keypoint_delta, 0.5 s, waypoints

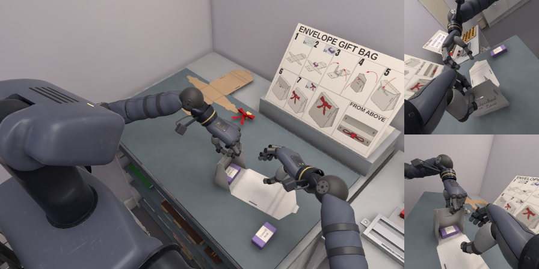R 133 713 531, -53 79 31, -6 -40 91, 53, tips 15 9 124, 21 77 125, 4 77 125, -12 76 121, -28 78 109. L 32 739 603, 11 99 -6, -87 12 48, 0, tips 17 -37 106, 20 -50 107, 6 -45 63, -10 -43 56, -22 -41 51. Base. Camera 1652, -5 72 69, 100 7 0

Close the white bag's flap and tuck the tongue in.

R530506475550514527495519458t500513499i500489500m500491500r500493500l500493500 L493500506504500497504500496t501496499i501505497m500499501r500500500l500500500 B501500501
